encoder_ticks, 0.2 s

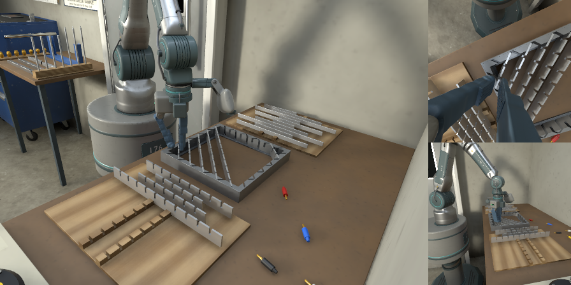R joints 18 15 126 1 39 17, 420 -119 888, 0 2 -100, 58 81 1, 11. Torso joints 96. Base. Camera 954 -575 1273, -59 66 -47, 72 69 6
2248,2216,3486,2064,2492,2238,11,96,0,0,2048

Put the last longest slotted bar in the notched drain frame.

2280,2246,3414,2062,2537,2118,11,96,0,0,2048
